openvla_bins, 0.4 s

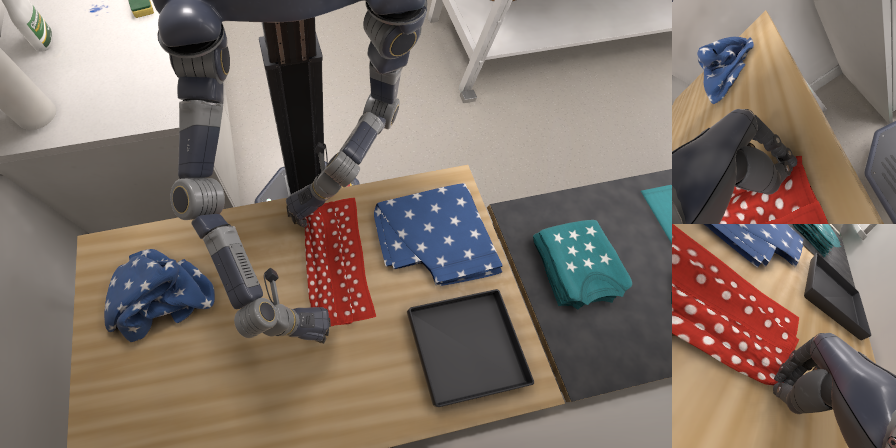R -56 255 1018, -1 40 92, 100 -8 4, 0, tips 15 43 123, 20 55 124, 5 50 125, -13 49 122, -28 51 109. L -98 -32 1144, 0 40 91, 95 -28 13, 0, tips 13 -43 122, 21 -45 124, 8 -52 126, -13 -48 122, -27 -49 110. Base. Camera 1852, 1 -40 -92

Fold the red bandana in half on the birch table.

128 127 126 128 128 128 0 128 128 128 128 128 128 128 128 128 128 128 128 128 128 128 129 127 125 128 128 128 1 128 128 128 128 129 127 128 128 128 128 128 128 128 128 128 128 128 128
